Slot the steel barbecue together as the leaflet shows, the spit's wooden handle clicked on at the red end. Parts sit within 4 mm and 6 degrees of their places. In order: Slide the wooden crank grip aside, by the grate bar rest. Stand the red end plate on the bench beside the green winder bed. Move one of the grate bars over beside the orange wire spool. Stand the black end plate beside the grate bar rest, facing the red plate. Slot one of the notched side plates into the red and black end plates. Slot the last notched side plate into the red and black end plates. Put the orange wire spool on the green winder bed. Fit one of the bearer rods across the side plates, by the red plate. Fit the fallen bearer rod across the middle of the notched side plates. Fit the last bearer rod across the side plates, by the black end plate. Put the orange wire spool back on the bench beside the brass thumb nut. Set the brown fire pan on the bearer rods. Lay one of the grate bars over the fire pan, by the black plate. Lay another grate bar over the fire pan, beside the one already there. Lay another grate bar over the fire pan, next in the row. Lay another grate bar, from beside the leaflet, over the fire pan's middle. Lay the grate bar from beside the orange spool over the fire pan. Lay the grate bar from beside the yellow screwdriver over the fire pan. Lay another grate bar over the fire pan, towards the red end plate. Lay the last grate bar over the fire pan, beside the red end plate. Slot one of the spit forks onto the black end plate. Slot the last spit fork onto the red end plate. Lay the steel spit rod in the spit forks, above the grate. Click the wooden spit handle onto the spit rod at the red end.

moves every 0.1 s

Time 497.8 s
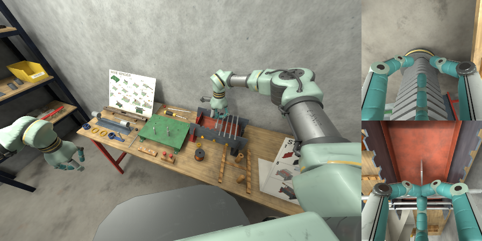C546 R556633382516599494579491561001t500494632i505502632m489507632e581551328 L387635310500600501509499600032t500524646i520488646m479488647e358567246

R502507498502501499500
R502514498503502499500
R503519498504503498500
R502519498503503499500
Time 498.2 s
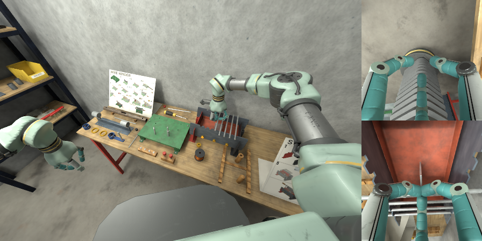C546 R557639382517598496580488558001t500494632i505502632m489507632e581553328 L387635310500600501509499600032t500524646i520488646m479488647e358567246

R502515498
R501509498
R501507499
R501505498
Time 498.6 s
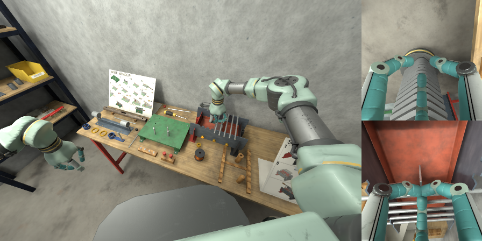C546 R557643382517598497581487557001t500494632i505502632m489507632e581556328 L387635310500600501509499600032t500524646i520488646m479488647e358567246

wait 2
R501500499m527484472
Rt500514487i480490479m522487480
Rt500501496i495498493m509494493
Rt500491501i507505500m498500500
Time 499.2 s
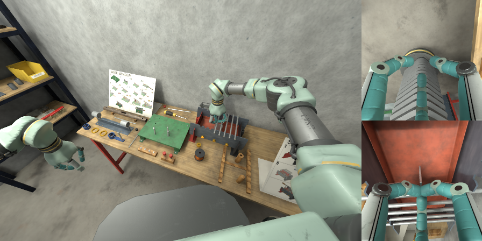C546 R557643382518598497581487557003t500492631i506502631m488507631e581557328 L387635310500600501509499600032t500524646i520488646m479488647e358567246

Rt500490501i509506501m497502501
Rt500491502i508507502m497502502
Ri506505502m497502502
Rt500499500i502502500
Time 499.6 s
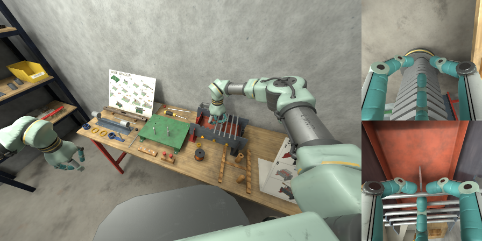C546 R557644382518598497581487557018t500483633i515509633m486508632e581557328 L387635310500600501509499600032t500524646i520488646m479488647e358567246

R501498498
R501495498t500501500
R502491498
R502484499
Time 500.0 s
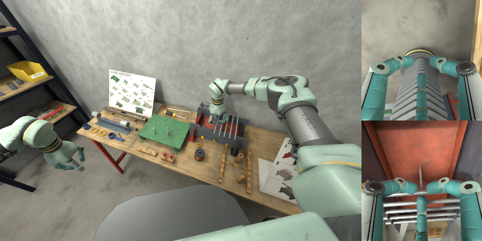C546 R557642382518598497581487557019t500483633i515509632m485509633e581556328 L387635310500600501509499600032t500524646i520488646m479488647e358567246

R502480496m501499500
R501477481499500502500
R502477463498500504500
R503480445496499505500
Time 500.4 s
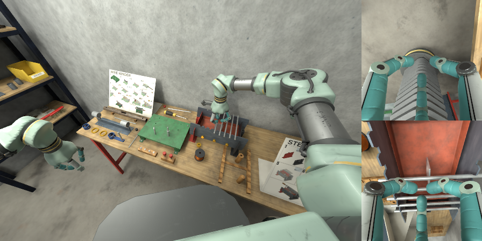C546 R557635374515599496581490557018t500483633i515509632m486508633e587550326 L387635310500600501509499600032t500524646i520488646m479488647e358567246

R504485436495499506500
R503493433495499506500
R501499432495499507500
R498507433495499506500
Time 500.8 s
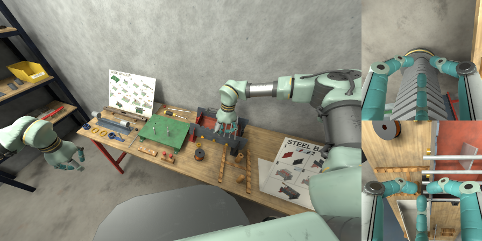C546 R557632352508599491581499559018t500483633i515509632m486508633e603547318 L387635311500600501509499600032t500524646i520488646m479488647e358567246

R496511435495499506500
R495513444496499505500
R496511456497499504500
R498507474
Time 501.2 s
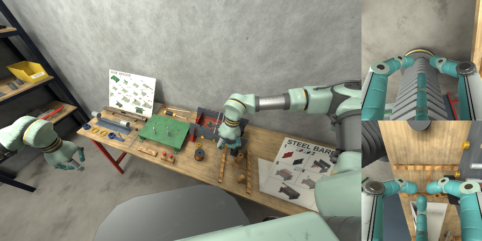C546 R555637333502599487580506560018t500483633i515509632m486508633e611550312 L387635311500600501509499600032t500524646i520488646m479488647e358567246

R499503488
hold
hold
Rt500496500i503502500m496502500
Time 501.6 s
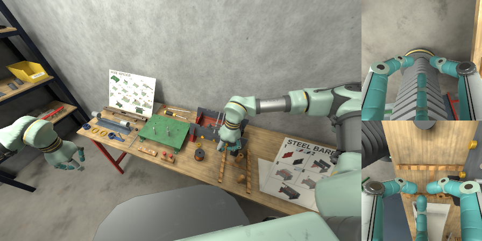C546 R555638331502599487580506560018t500483633i515509632m486508633e612551311 L387635311500600501509499600032t500524646i520488646m479488647e358567246

Rt500487500i510506500m489506500
Rt500483503i517510507m482510506
Rt500481511i519511513m480512513
Rt500475513i523513512m479512511
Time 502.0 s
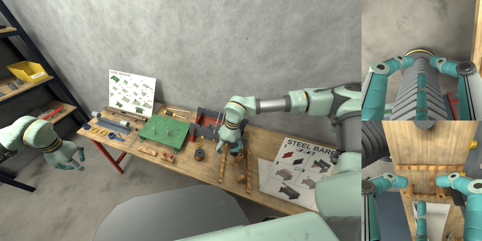C546 R555637331502599486580506560060t500463640i533519642m466519642e612551311 L387635311500600501509499600032t500524646i520488646m479488647e358567246

Rt500473509i525514507m476514507
Rt500471504i525514503m475514503
Rt500471501i525514501m474515501
Rt500479501i519511500m481511500
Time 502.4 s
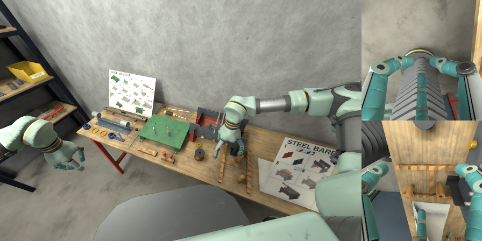C546 R555637332502599486580506560132t500426647i564537647m436537647e612551311 L387635311500600501509499600032t500524646i520488646m479488647e358567246

Rt500487499
hold
hold
hold
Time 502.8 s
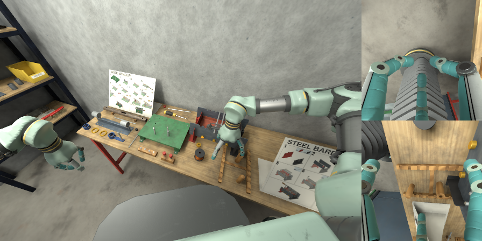C546 R555637332502599487580506560142t500418646i571541647m429541647e612551311 L387635311500600501509499600032t500524646i520488646m479488647e358567246

R501499501
R502499503
R502499504
R502499504
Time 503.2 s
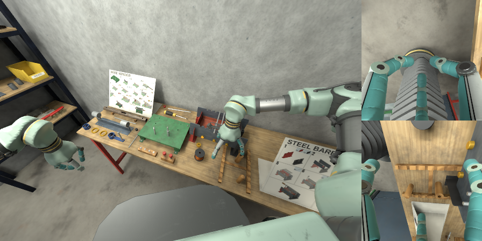C546 R555638333502599486580506560142t500418646i571541647m429541647e612551311 L387635311500600501509499600032t500524646i520488646m479488647e358567246

R502499504
R502499503
hold
hold
R501499498
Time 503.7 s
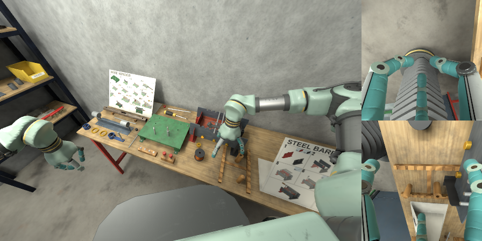C546 R556638334502599486580507560142t500418646i571541647m429541647e612551311 L387635311500600501509499600032t500524646i520488646m479488647e358567246

R500499496
R498499492
R497499490
R497499492
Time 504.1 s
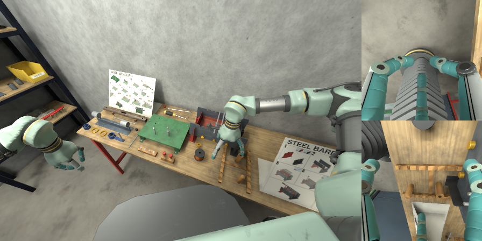C546 R555638332502599487580506560142t500418646i571541647m429541647e612551311 L387635311500600501509499600032t500524646i520488646m479488647e358567246

hold
R500498498
hold
hold
R503489498t500509500i493496500m507496500
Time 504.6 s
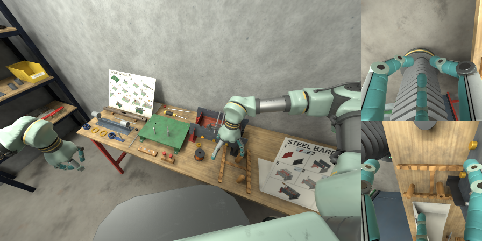C546 R555637331502599486580506560142t500418646i571541647m429541647e612551311 L387635311500600501509499600032t500524646i520488646m479488647e358567246

R506479499501499500500t500513500i490494500m510494500
R517474506506492499500t500512500i491495499m509495499
R528477513512485497500t500508500i491495499m509495499
R537483519516479495500t500506500i491495500m509495500
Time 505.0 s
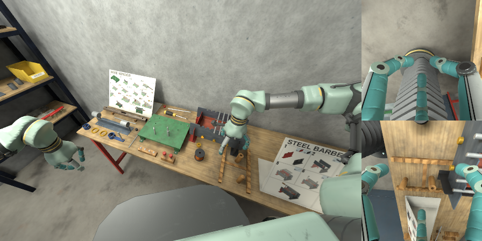C546 R561630334505600496573499569118t500433647i558533647m442533647e616547307 L387635311500600501509499600032t500524646i520488646m479488647e358567246

R540488522518477494500t500505500i490494500m510494500
R536492520516479494500t500505500i489494500m511494500
R528494516513484495500t500506500i490494500m510494500
R517496509508490497500t500507500i490494500m510494500
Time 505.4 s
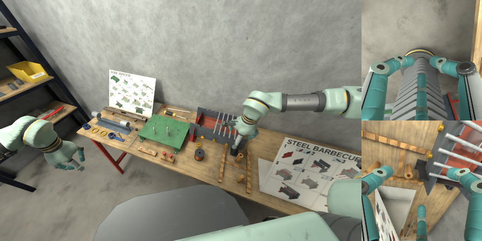C546 R573627342510598516554481582094t500440647i546526647m454526647e623545299 L387635311500600501509499600032t500524646i520488646m479488647e358567247

Rt500508500i490494498m511494498
Rt500508500i490494495m510494495
Rt500509500i490494491m510494491
Rt500509500i488493488m511494488
